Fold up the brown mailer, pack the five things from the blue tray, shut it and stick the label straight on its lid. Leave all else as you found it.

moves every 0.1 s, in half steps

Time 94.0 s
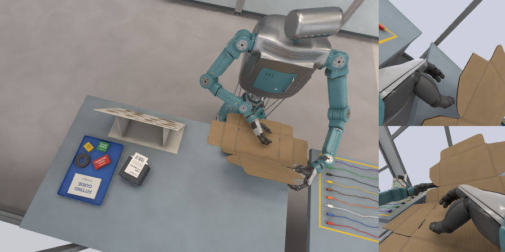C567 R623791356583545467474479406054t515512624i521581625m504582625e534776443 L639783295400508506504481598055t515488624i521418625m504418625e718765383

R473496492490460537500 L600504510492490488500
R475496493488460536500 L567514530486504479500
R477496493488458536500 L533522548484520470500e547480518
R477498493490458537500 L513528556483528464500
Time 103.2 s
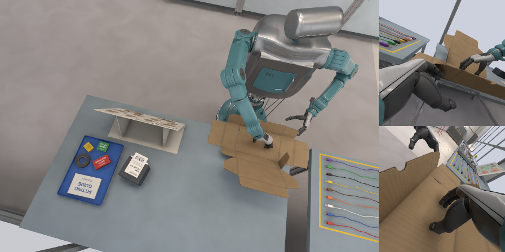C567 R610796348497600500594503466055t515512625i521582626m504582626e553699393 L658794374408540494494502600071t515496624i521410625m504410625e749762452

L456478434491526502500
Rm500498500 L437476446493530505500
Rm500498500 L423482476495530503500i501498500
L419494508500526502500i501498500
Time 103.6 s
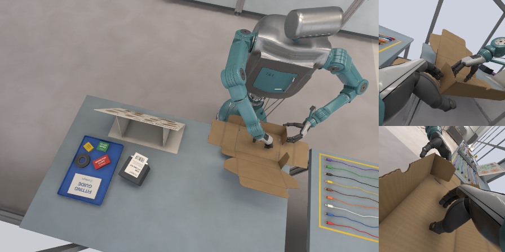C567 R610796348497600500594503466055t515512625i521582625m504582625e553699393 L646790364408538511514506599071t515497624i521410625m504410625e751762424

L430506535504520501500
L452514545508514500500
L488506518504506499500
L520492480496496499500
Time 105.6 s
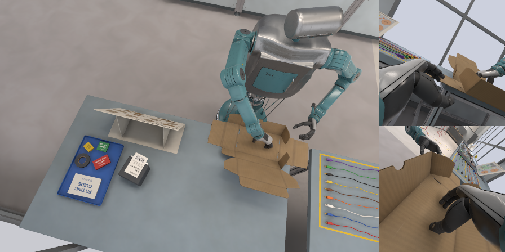C567 R610796348497600500594503466055t515512625i521583626m504580625e553699393 L673801368405516472479533592054t515487624i521419625m504416625e749764449

L510564463t500501500i500499500
Ri501499500m500503500 L490520447502500502500i500499500
Rm500504500 L485474452508504502500
L482436466512506500500
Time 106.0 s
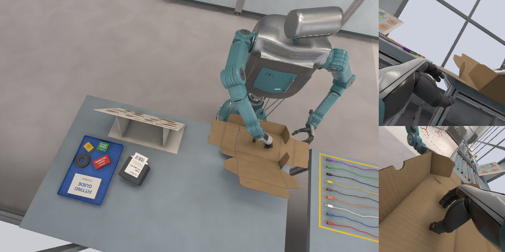C567 R610796348497600500594503466055t515512625i521583625m504581625e553699393 L673805360405513471477532592054t515488624i521418625m504418626e745769442

L478414479516510501500
L468408485520516504500
L455410483522522504500
L438418481522526500500
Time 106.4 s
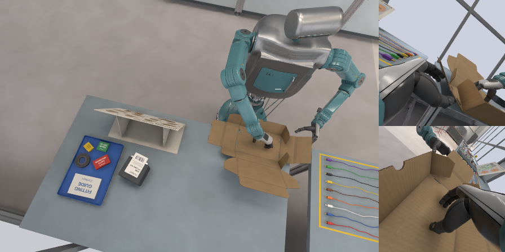C567 R610796348497600500594503466055t515512625i521582625m504582625e553699393 L666787356402514484487519597054t515488624i521419625m504418626e752761437

Ri501499501 L426428481522528494500
Ri501498501 L416444483519528486500
L407458485516526481500
Rm499502501 L406474493512522472500
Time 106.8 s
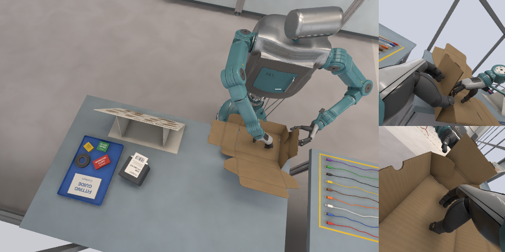C567 R610796348497600500594503466056t515512625i521582625m504583625e553699393 L648775354403523506507504600054t515488624i521418625m504418626e752758419

Rm499501501 L406490501505518464500
L447496501
L507498493501500504500t501496500
Rm500500501 L559506492500492522500t502496500i500501500m500500501
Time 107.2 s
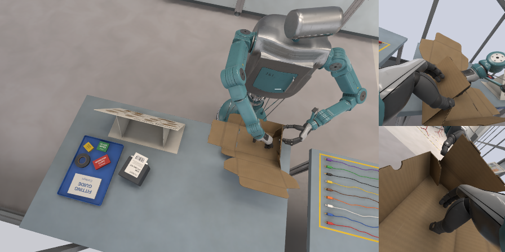C567 R610796348497600500594503466055t515512625i521582626m504583625e553699393 L638774354407535514515500599059t514492624i521418625m504419625e747762411

L587516495496484530500t502493500i500504500m500502500
L593530503489478526500t501491500i500505500m500503499
L590544510484474519500t500494500i500503500m500501499
L579550514483474513500t500502500i500497500m500498500
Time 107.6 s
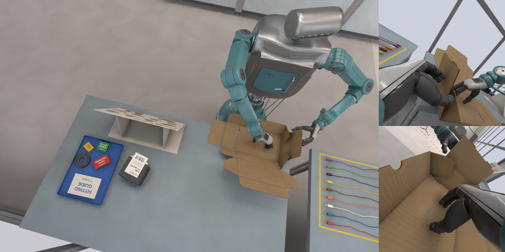C567 R610796348497600500594503466055t515512625i521581626m504583625e553699393 L656778354402519499500509600047t516484624i521422625m504421625e755757426

L565550513484478509500
Rm500499500 L541536508489486506500
L518518504
Ri502500500 Lt500501500
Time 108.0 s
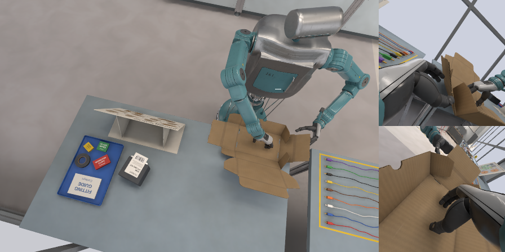C567 R610796348497600500594503466055t515512625i521581626m504583625e553699393 L665784356402514487489516598054t515487624i521418625m504418625e754759434

hold
R500500498500500500500 L500500498
hold
Rm500499500
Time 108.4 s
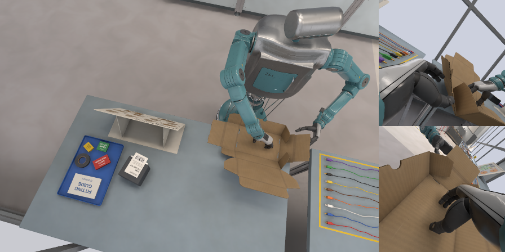C567 R610796348498600500594502466055t515512625i523582626m504582625e552700393 L665785355402514487489516598054t515488624i521418625m504418625e754759434

Ri499500500
Ri498500500
L500502502
L501502504
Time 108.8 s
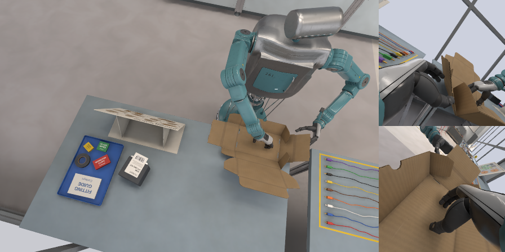C567 R610796348497600500594502466055t515512625i521582626m504582625e553699393 L665785356402514487489516598054t515488624i521418625m504418625e754758434

L503500505500498500500
L504500503
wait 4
L500500502
hold
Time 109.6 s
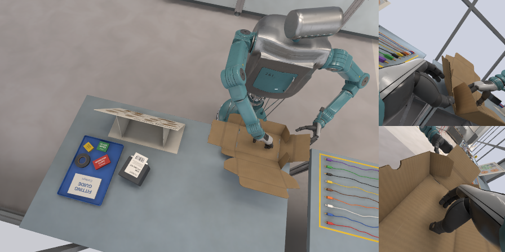C567 R610796348497600500594503466055t515512625i521582626m504582625e553699393 L665785356402514486488516598054t515488624i521418625m504418625e754758436

hold
hold
hold
Le507490485
L498500500e514480472
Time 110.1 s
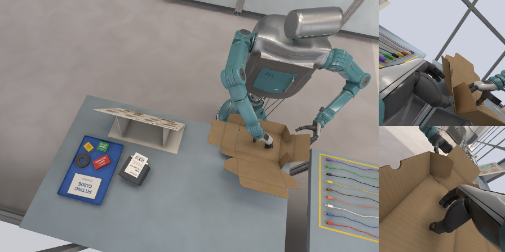C567 R610796348497600500594502466055t515512625i521582626m504582625e553699393 L665785357402514486488516598054t515488624i521418625m504418625e755758435

L498500500e515474466
Le513472464
Le512472462
L500500500e510472459
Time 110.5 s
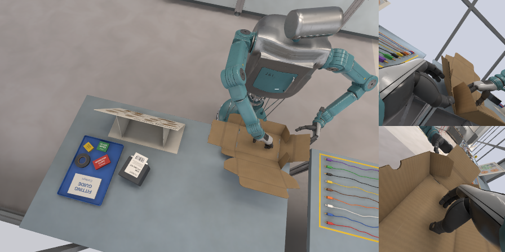C567 R610796348497600500594503466055t515512625i521581626m504582625e553699393 L665785357402514486488516598054t515488624i521418625m504418625e758752427

L500500500500502500500e508472459
R500490500 L511496498498502500500e510464461
R498454500500502500500e489470512 L547486489494500499500e519438465
R492420498501508496500e470454525 L569474483491504494500e525414468
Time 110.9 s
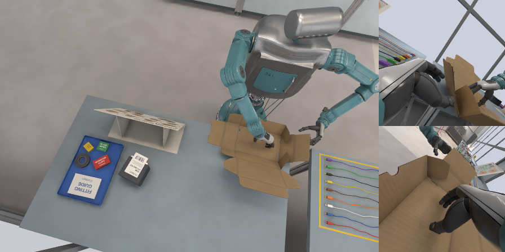C567 R610792348497600500594502465055t515512625i521581626m504582625e552696394 L669783356402514486488518598054t515488624i521418625m504418625e761743419

R475412503505522487500e443456537 L548460487483518482500
R454426505509532477500e423472546 L512448490477530471500
R442450506512538472500e414492550 L489444492474536468500
R439470508512542470500e412512551 L481446494474536468500
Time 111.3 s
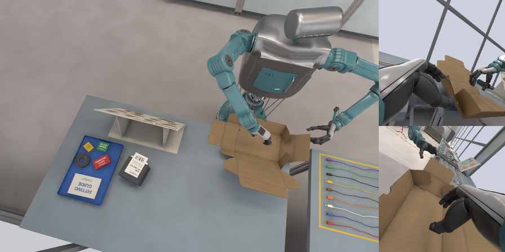C567 R601775349515599505582490443055t515512625i521581626m504582625e538690403 L674773354406533503515535593054t515488624i521418625m504418625e763725412

R438482512512542470500e416524552 L477450493474536466500
R439484510510540471500e423522556 L475452495474536468500
R445488509510536473500e437522550 L475462495477532473500
R454490507509530477500 L475472495480528476500
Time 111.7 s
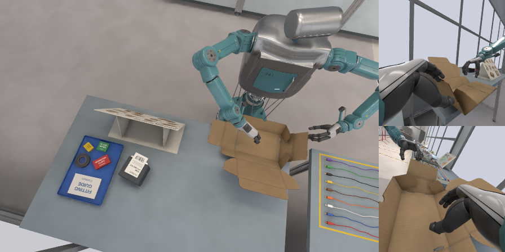C567 R589772351536593505559481422055t515512625i521581626m504582625e521695414 L669765354418555518545543578054t515488624i521418625m504418625e763720410

R454494503506530479500 L473476492480526478500
R453498503507530477500 L467480493480526478500
R451502500509530477500 L460486494480526476500
R447508497509534475500 L452492494477530473500
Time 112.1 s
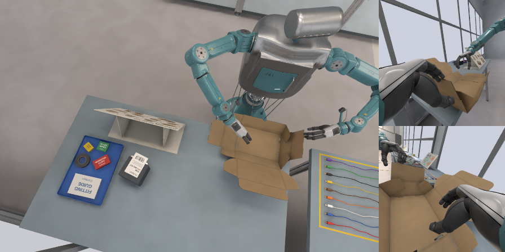C567 R580771351551586500537478410055t515512625i521581626m504582625e512701424 L662761353433571523567544560054t515488624i521418625m504418625e761729407

R440516492510538471500 L440498492475534470500
R431528486510540469500 L431500490474534468500
R429538479510542469500 L427502489472536466500
R428544475510542469500 L429504490470536465500
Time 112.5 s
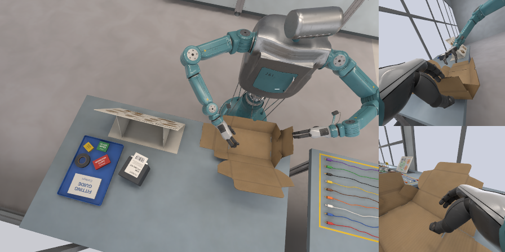C567 R567777347567573488503481402055t515512625i521581626m504582625e505714433 L649762351458588523589534532055t515488624i521418625m504419625e749739391

R428546475510542469500 L428508491470536467500
R428546475510542469500 L426508493472536468500
R429546475510542469500 L426506493472536468500
R433544478510542471500 L424520495471536470500
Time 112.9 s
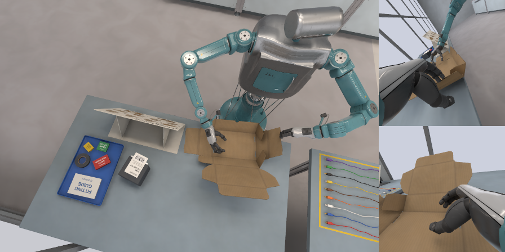C567 R552786341576558471471492405055t515512625i521581626m504582625e504729440 L635765348485598511599515501054t515488624i521418625m504419625e729740373

R437542479510538473500 L418542500473534470500
R456528485506528481500 L423574505480526478500m500496501
R481512492 L435600507490514488500
L455606511
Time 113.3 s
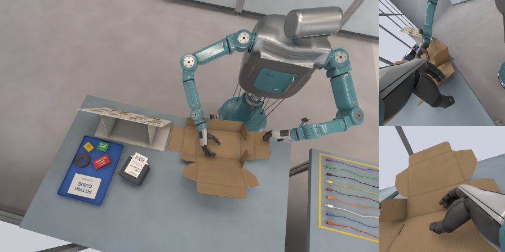C567 R544791338577551461455500411055t515512625i521581626m504582625e505737442 L620781349501600501599500484055t515488624i521418625m504418625e710743366

L467596510
R521502496500492500500 L480582506498500502500
R543506488500484500500 L491568502
R559506483500478500500 L498544502
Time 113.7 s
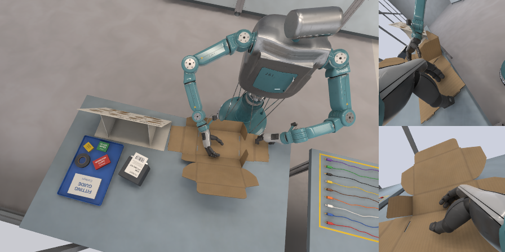C567 R550792337580551467462499407055t515512625i521581626m504582625e506737439 L616797350500600500599500484054t515488624i521419625m504418625e706751369

R562504484500476500500
R552498506502486502500 L504514501
R536492536503498507500
R530480555502508509500 Li500498501
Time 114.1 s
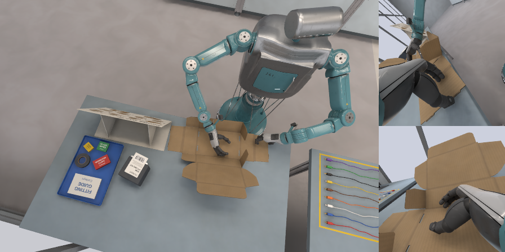C567 R560791341580554473469499405055t515512625i521581626m504582625e507735436 L616797350498600500599502484054t515488624i521419625m504418625e706752369

R537472559504512511500
R552466545505516513500
R566464526507518516500
R575474505507522516500e512500460 Li500497500
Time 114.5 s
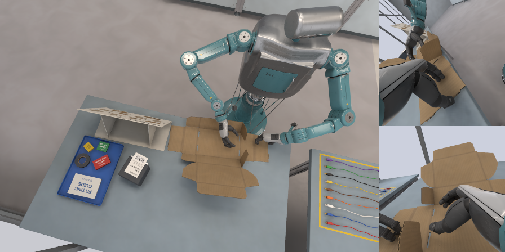C567 R572784349570562466457499410055t515512625i521581626m504582625e504733442 L616797350498600500599502484054t515488624i521420625m504418625e706752369

R578486489507528514500
R576502477508532512500
R570514467506536511500 Li500496500m500501500
R546514473505528507500
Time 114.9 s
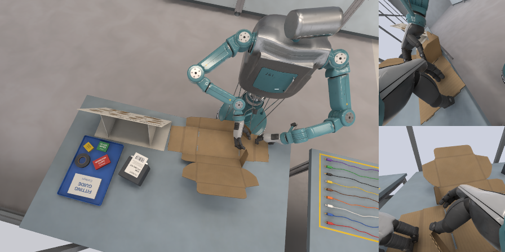C567 R585784345557569456439499420055t515512625i521581626m504582625e514740426 L616797350498600500599502484054t515488624i521419625m504418625e706752369

R519508488 Li500496501
R501502496 Lm500501501
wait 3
Li500495500
R496502497
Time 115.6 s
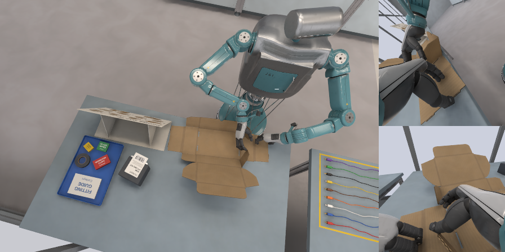C567 R588785343554570453435499424055t515512625i521581626m504582625e517742422 L616797350498600500599502484054t515488624i521419626m504418625e706752369

Lm500501500
R498502498
Li500494500
hold
R503504495500504502500
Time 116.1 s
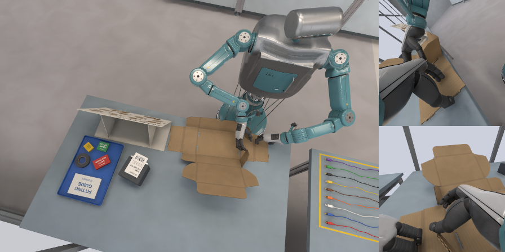C567 R587785343554570453435499424055t515512625i521581626m504582625e517742422 L616797350498600500599502484055t515488624i521419625m504418625e706752369

R514514480503514505500
R517518479504516503500
R491500502500496498500e490490508
R454480527495474495500e439460561 L502514500i501494501
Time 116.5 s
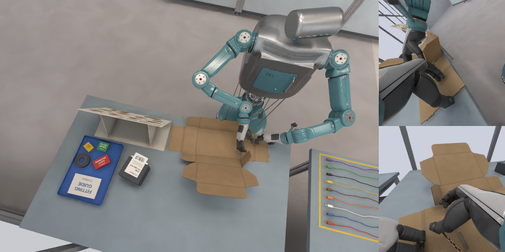C567 R587786342552571453434499425055t515512625i521581626m504582625e520743419 L617797350498600500599502484055t515488624i521418625m504417625e706752369

R426472540492460490500e416446599 Lm500502501
R417482538492456488500e427448608 Lm500502501
R418498524493464486500e451460590
R417506516495476487500 Li500493500
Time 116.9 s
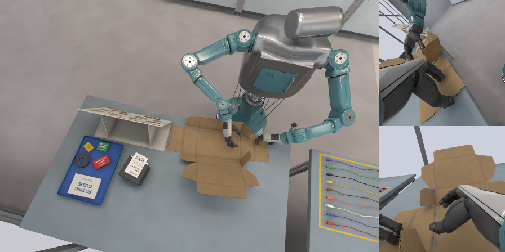C567 R571783349569563465456499410055t515512625i521581626m504582625e505733439 L616797350498600500599502484055t515488624i521419626m504418626e706752369

R413504525498492491500 Lm499502500
R405498538499504496500t500496500i500505500m500504500
R397496554498510498500t500492500i500509500m500509500
R406498558496512497500m500508500
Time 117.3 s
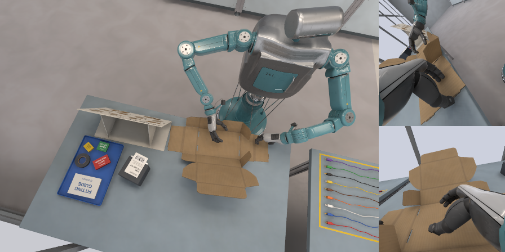C567 R551783358570561462453499412066t515507625i521588626m504588625e501728455 L616797350498600500599502484055t515488624i521418626m504418625e706752370

R448502545497508495500
R486504528499504496500
R500506518499504496500 Lm500501500
R502506519
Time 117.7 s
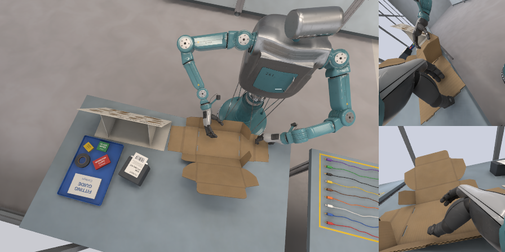C567 R547784364570558459450499413071t515504625i521590626m504590625e500728466 L616797350498600500599502484055t515488624i521418626m504418625e706752370

R502506519498502498500
R502506519499502496500
R504506519499502496500
R502506519499502496500
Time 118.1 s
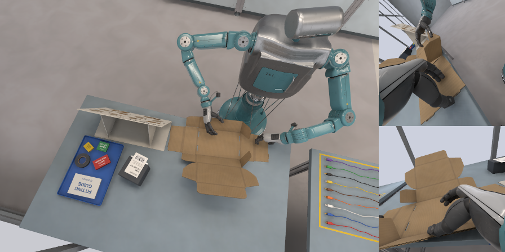C567 R548784369571556457449499414071t515504625i521590626m504590625e500728469 L616797350498600500599502484055t515488624i521418626m504418625e706752369

R502506519496502497500t500499500 Li501494499
R502506519496502497500t500499499
R504506519499502496500t500498499 Li500495500m500501500
R504506519499502496500
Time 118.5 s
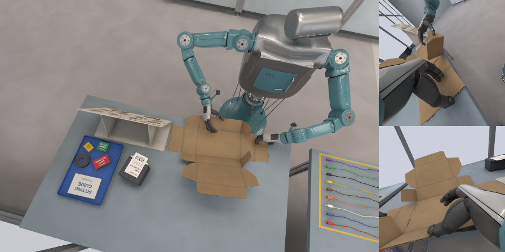C567 R548785372571554455447499415071t515504624i521590626m504590625e501728473 L616797350498600500599502484057t515488624i522414625m504419625e706752369

R506506520499502496500 Li500500501
R506506520499502496500 Li500501500
R506508522497502495500t500498500 Li500502500
R506508522 Lm501500501
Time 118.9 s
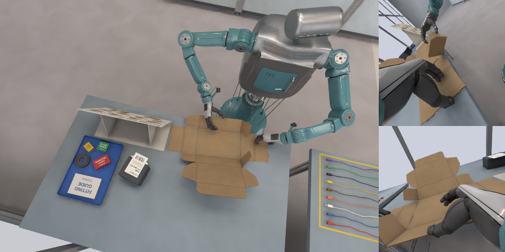C567 R550786377572550453446499416072t516503624i521590626m504590625e502731478 L616797350498600500599502484057t515488624i522414625m504419625e706752369

R503508523498502498500t499498500 Li499503500
R504506521496504497500t499500500 Li499504500
R503508523497504495500 Li499505500m500499501
R504506521499502496500t500501500
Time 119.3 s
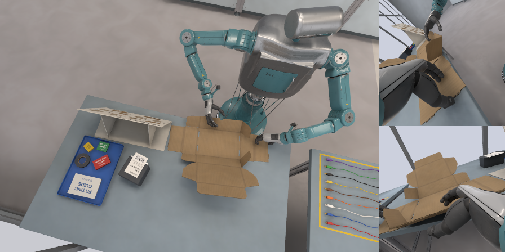C567 R551787382572548450444499417073t515502624i521590626m504590625e505735485 L616797350498600499599502484056t515488624i521415625m504419625e706752369

R504506521499502496500 Li499506500
R506506522499502496500 Lm500498501
R505506524499502496500 Lt499499500i499507500
R507508526497502495500 Li500507501
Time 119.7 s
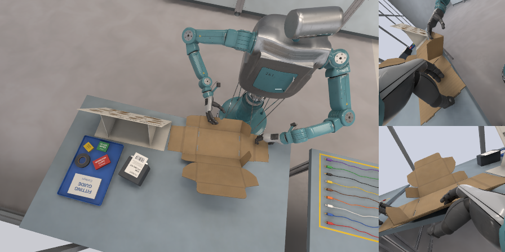C567 R552788387573545449443500418073t515503624i521590626m504592625e509738492 L616797350498600500599502484056t515488624i521416625m504420625e706752369

R526516554497504495500e561544580 Li500507501m501497502
R546522585497506493500m500497500 Li500508500
R571520574497504495500 Lm500497501
R590514537e554536537
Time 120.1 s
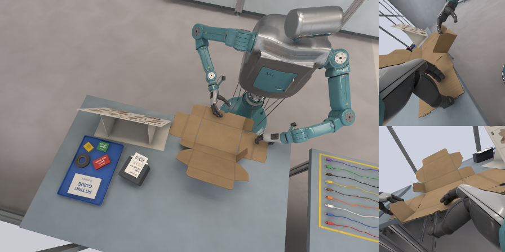C567 R563792401572542445440499420073t515503624i521590626m505593625e524747510 L616797350498600499599502484053t514488624i521420625m505419626e706752369

R596508499m499496500 Lt501500500
R588504479m499495500 Li499503500m500496500
R551496461500494500500 Li499502500
R509488447496486501500 Lm499496501
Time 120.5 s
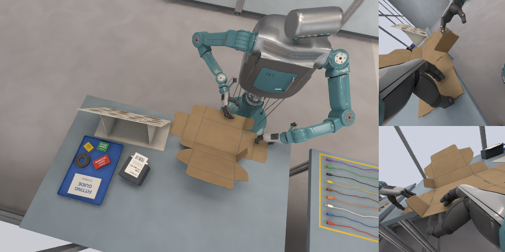C567 R578791396574541447442498418071t515503624i521590626m504588625e525755504 L616797350498600500599502484054t514488624i521420625m505417625e706752369

R493482433494480501500 Lt502500501
R503476427492476500500m500501500 Li500501501
R524476433492472500500m500502500
R546480446496472499500 Li500500501
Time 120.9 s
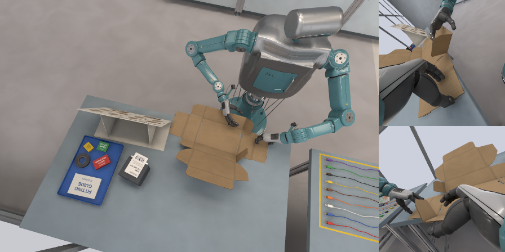C567 R581787382583539459458493410071t515503624i521590626m504589625e514756486 L616797350498600500599502484054t515488625i521421626m504417626e706752369

R562492468500478498500m500502500 Li499500500m500499500
R570504488502482498500 Li499499500
R565516509505486497500 Lt501501499i499499499
R549520520507490497500 Li499498499m499500500
